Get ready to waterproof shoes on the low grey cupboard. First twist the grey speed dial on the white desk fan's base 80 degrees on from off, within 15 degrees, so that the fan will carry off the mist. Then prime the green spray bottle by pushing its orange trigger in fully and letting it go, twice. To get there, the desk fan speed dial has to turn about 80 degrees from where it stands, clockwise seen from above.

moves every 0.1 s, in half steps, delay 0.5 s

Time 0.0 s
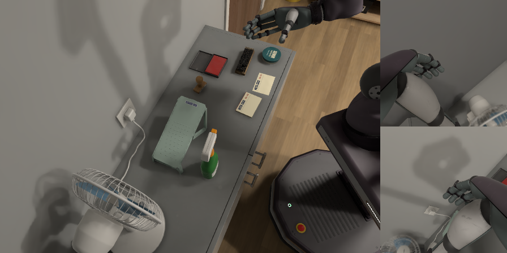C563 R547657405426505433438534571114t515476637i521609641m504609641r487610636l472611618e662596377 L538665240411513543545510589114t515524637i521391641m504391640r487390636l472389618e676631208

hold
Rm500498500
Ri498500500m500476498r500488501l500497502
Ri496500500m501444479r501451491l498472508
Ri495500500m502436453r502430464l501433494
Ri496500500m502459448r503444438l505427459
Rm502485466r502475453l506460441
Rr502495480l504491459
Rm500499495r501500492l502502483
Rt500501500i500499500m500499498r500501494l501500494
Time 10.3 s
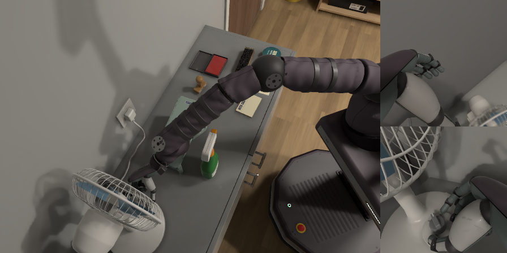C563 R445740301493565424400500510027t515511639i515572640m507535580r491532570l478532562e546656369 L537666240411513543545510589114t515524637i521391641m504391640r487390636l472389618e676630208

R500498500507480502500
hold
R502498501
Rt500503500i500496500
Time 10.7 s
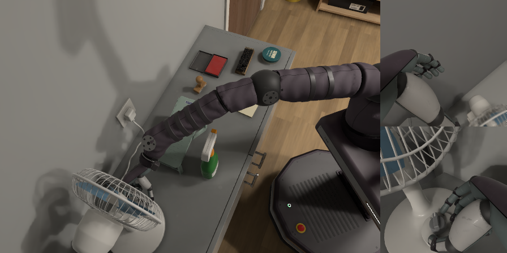C563 R444740301512570429401500484027t515512639i515572640m507535580r491532570l478532562e545664363 L537666240411513543545510589114t515524637i521391641m504391640r487390636l472389618e677630208

hold
Ri500496500
Rt500504500i500496500
Ri500496500
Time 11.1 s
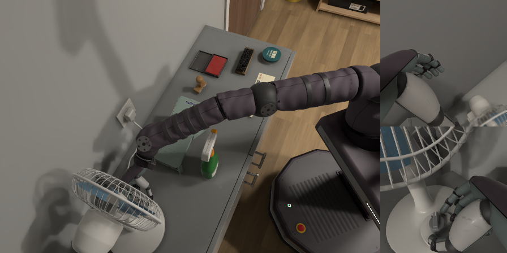C563 R444740301519573434404500473027t515512639i515572640m507535580r491532570l478532562e544673359 L537666240411513543545510589114t515524637i521391641m504391640r487390636l472389618e677630208

Rt499504500i500496500
Rt499504500i500496500
Rt500504500i500496500
Rt500499500i500496500
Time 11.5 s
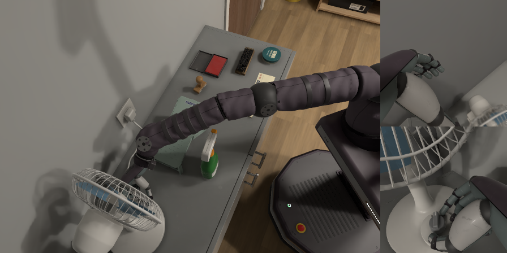C563 R445740301519573434404500473022t515514639i515568640m507535580r491532570l478532562e544673359 L537666240411513543545510589114t515524637i521391641m504391640r487390636l472389618e677630208

Rt500501500i500499500
Rt501511498i502490496m500500498r500500499l500500499
Rt502523495i503480492m500500496r500500496l500500497
Rt502524494i503477491m500500496
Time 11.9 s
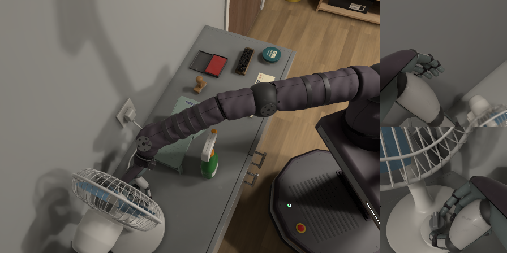C563 R445740301519573434404500473015t515519640i515562640m507535580r491532570l478532562e544673359 L537666240411513543545510589114t515524637i521391641m504391640r487390636l472389618e677630208

R502498501498508499500t500516496i501485494m500500496r500500496l500501497
R504498501494516500500t500511498i500489496m500500496r500501496l500501497
R507498502491528498500m500500496l500501497
R509500504487536499500m500500496r500501497l500501497
R510500506487544499500i502490497m500500496r500501497l500501497
R512500505487546499500m500501496r500501497l500501497
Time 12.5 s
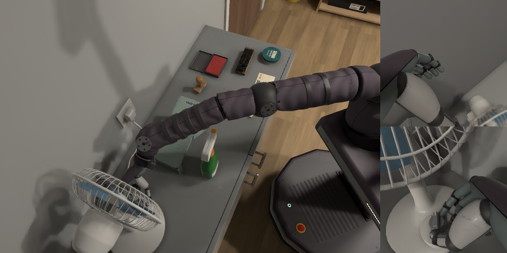C563 R445740301519573434404500473012t516521639i516560640m507535576r491532567l478532560e544673359 L537666240411513543545510589114t515524637i521391641m504391640r487390636l472389618e677630208

R511500503490548501500t502515497i502487495r500501497
R511500501490546501500t502518496i502484494m500501498r500502498l499501498
R509500502492540500500t502521495i502481492m500501499l499501499
R508500500494532500500t502517496i502485494
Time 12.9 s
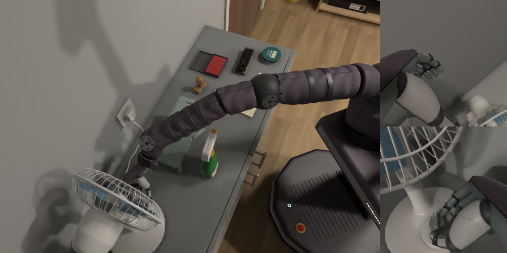C563 R445740301511570429401500484013t514520639i514560640m507535571r491533562l478533556e544665362 L537666240411513543545510589114t515524637i521391641m504391640r487390636l472389618e677630208

Rt501506499i501495498r500499500l501500501
Rt500499500i500501500m500499501l501499501
R502498500t500497500i500503500
Rt500495500i500505500
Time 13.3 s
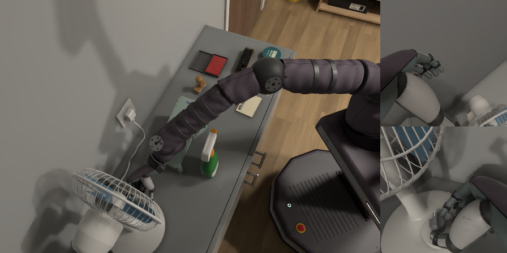C563 R445740301493565424400500509013t515520639i515560640m507537567r491535558l477535553e546656368 L537666240411513543545510589114t515524637i521391641m504391640r487390636l472389618e677631208

Rt500491500i500511500m500499506r500498506l500498504
Rt500495500i500509501m500499507l500498506
Rm500500508r500498507l500499506
Rm500500507r500499506l500499505
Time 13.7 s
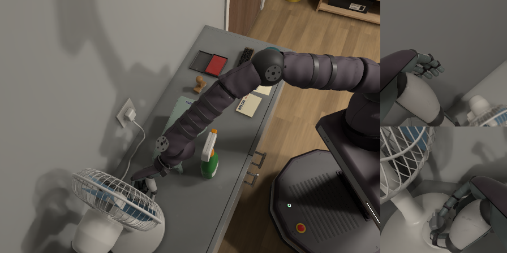C563 R445740301482563425403501523015t515519639i515560640m507537566r491535558l478535553e546655373 L537666240411513543545510589114t515524637i521391641m504391640r487390636l472389618e676630208

R500498502500494502500r500499505
R499498502502486501500m500500503r500500503
R497498503504474501500l500500501e501504454
R496496501506464499500
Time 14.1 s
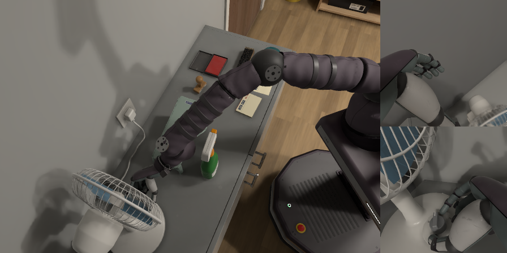C563 R445740301482563424403501523026t515512639i515569640m507535571r491533561l478533556e546655373 L537666240411513543545510589114t515524637i521391641m504391640r487390636l472389618e677630208

R494494500510458499500t500501500
R493494498512454499500
R493494498513452501500
R496496499513454501500
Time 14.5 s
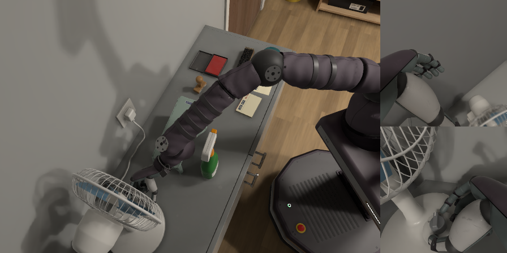C563 R445740301484563424402500521027t515511639i515572641m507535579r491532569l478532562e546655373 L537666240411513543545510589114t515524637i521391641m504391640r487390636l472389618e677630208

R498496499513460501500
R498498500511468501500
hold
hold
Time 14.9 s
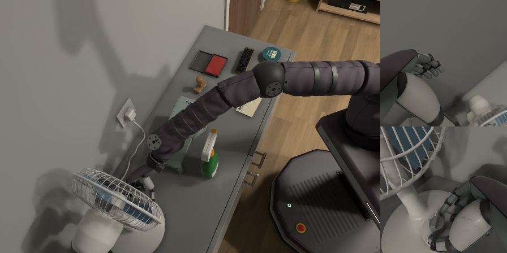C563 R445740301500567425400500500027t515512639i515572641m507535580r491532570l478532562e545658364 L537666240411513543545510589114t515524637i521391641m504391640r487390636l472389618e676630208

R503498503500496502500
Rt500504500i500495500
hold
R502498500500500500500t500504500i500495500
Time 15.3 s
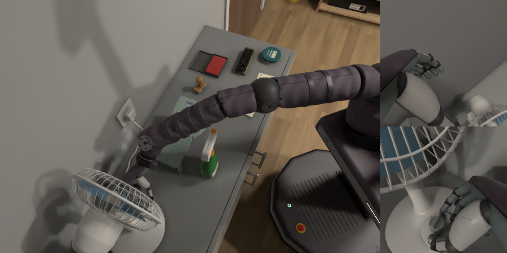C563 R445740300516571432403500477027t515512639i515572641m507535580r491532570l478532562e544670359 L537666240411513543545510589114t515524637i521391641m504391640r487390636l472389618e676630208

Rt500503500i500495500
Rt500503500i500495500
Rt499503500i499495500
Rt499504500i499495500
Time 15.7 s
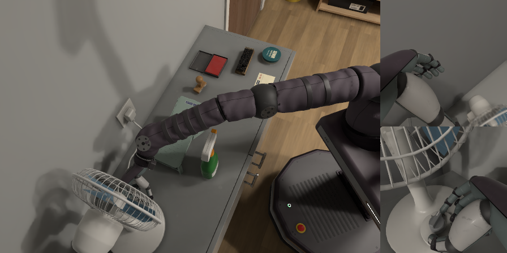C563 R445740301519573434404500473025t515513639i515571641m507535580r491532570l478532562e544673358 L537666240411513543545510589114t515524637i521391641m504391640r487390636l472389618e676630208

Rt500499500i500495500
Rt500501500i500498499
Rt501512498i502488496m500500498r500500499l500500499
Rt502523495i503479491m500500496r500500496l500500497
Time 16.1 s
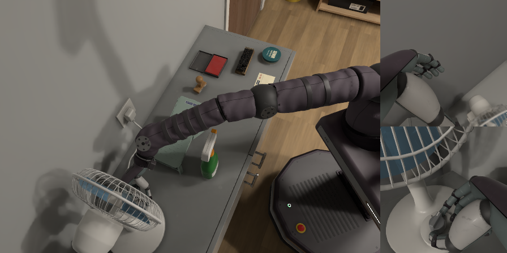C563 R444740301519573434404500473017t516517639i515564641m507535580r491532570l478532562e544674358 L537666240411513543545510589114t515524637i521391641m504391640r487390636l472389618e676630208

Rt501525494i503476490m500500496
Rt501517496i502483493m500500496r500500496l500500497
Rt500512498i501488496m500500496r500501496l500501497
Rm500500496l500501497
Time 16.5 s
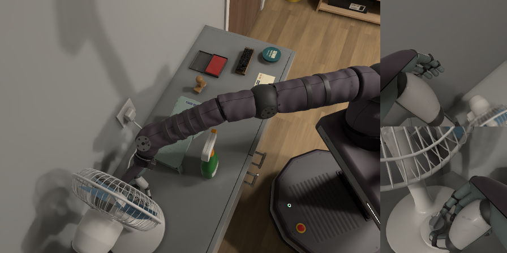C563 R444740301518573434404500473016t515517640i515561641m507535580r491532570l478532562e544673358 L537666240411513543545510589114t515524637i521391641m504391640r487390636l472389618e676630208

Rm500500496r500501497l500501497
Rm500500496r500501497l500501497
hold
Rm500501497r500501497l500501498
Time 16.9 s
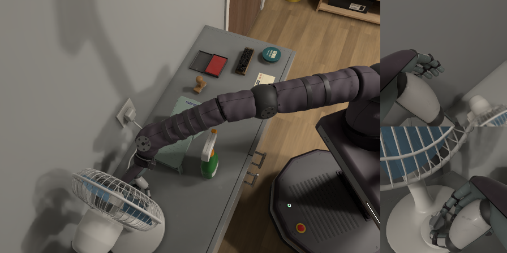C563 R444740301519573434404500473012t516520639i515559640m507535575r491532566l478532560e544674358 L537666240411513543545510589114t515524637i521391641m504391640r487390636l472389618e676630208

hold
Rm500502498r500502499l499501498
R504498501
hold
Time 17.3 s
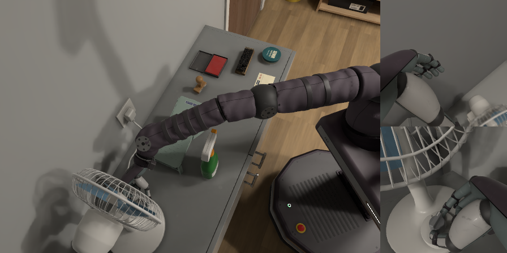C563 R444740301519573434404500473013t515520640i515560641m507535569r491534561l478533555e544673358 L537666240411513543545510589114t515524637i521391641m504391640r487390636l472389618e676630208

hold
hold
Rt501515497i502484494r500500499l500501500
Rt501518496i502481493
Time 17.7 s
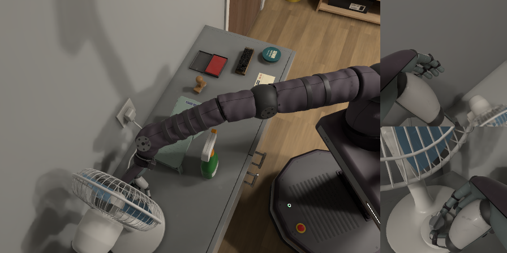C563 R444740301519573434404500473013t515520640i515560641m507537566r491535558l478534553e544674358 L537666240411513543545510589114t515524637i521391641m504391640r487390636l472389618e676630208

Rt502520495i503479491
Rt501523494i503476490
Rt502526493i504474488
Rt502527492i504472487
